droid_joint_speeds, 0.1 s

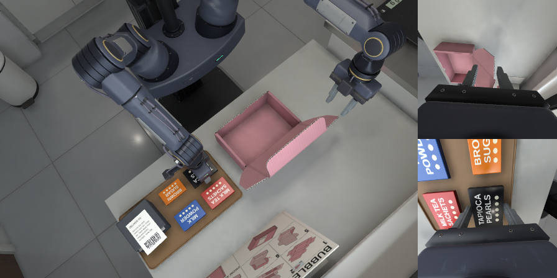R joints 5 39 -3 98 -27 44 -78, 486 -269 19, 0 -1 -100, -100 -1 0, 73. L joints -13 56 -21 36 16 89 -90, 649 135 218, 0 -31 -95, 100 0 0, 44. Torso joints 480. Base. Camera 821 -306 1051, -37 12 -92, 61 78 -14

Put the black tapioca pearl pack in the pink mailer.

[-0.03, -0.01, -0.01, 0.02, -0.02, 0.00, 0.03, 0.41, 0.00, 0.00, 0.00, 0.00, 0.00, 0.00, 0.00, 0.60, 0.000, 0.000, 0.000, 0.00]
